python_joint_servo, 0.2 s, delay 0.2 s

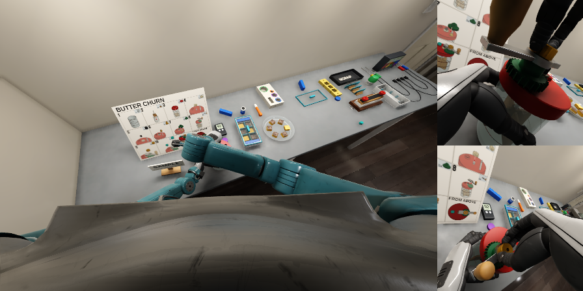R joints 31 0 -70 93 -8 -111 96, 370 8 194, 0 0 -100, 84 -55 0, 18, tips 17 30 123, 24 61 125, 7 65 124. L joints 9 14 -59 63 66 22 36, 392 -14 79, 30 -88 -37, -95 -32 0, 96, tips 15 13 122, 21 -99 126, 4 -98 126. Torso joints 583. Base. Head -3 61. Camera 79 -3 742, 49 -2 -87, -5 -100 0
right.servo_j([0.547, -0.006, -1.225, 1.624, -0.147, -1.932, 1.684])
right.gripper.move(0.018)
right.move_thumb(0.017, 0.030, 0.123)
right.move_index(0.024, 0.061, 0.125)
right.move_middle(0.007, 0.065, 0.124)
left.servo_j([0.165, 0.243, -1.034, 1.102, 1.143, 0.384, 0.627])
left.gripper.move(0.096)
left.move_thumb(0.015, 0.013, 0.122)
left.move_index(0.021, -0.099, 0.126)
left.move_middle(0.004, -0.098, 0.126)
torso.move(0.583)
base.move(0.000, 0.000, 0.000)
head.move(-0.047, 1.062)

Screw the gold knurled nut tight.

right.servo_j([0.546, -0.006, -1.223, 1.622, -0.145, -1.935, 1.683])
right.gripper.move(0.000)
right.move_thumb(0.019, 0.055, 0.115)
right.move_index(0.021, 0.047, 0.120)
right.move_middle(0.005, 0.049, 0.119)
left.servo_j([0.160, 0.232, -1.022, 1.097, 1.149, 0.383, 0.612])
left.gripper.move(0.082)
left.move_thumb(0.016, -0.003, 0.125)
left.move_index(0.020, -0.088, 0.128)
left.move_middle(0.004, -0.088, 0.126)
head.move(-0.045, 1.061)
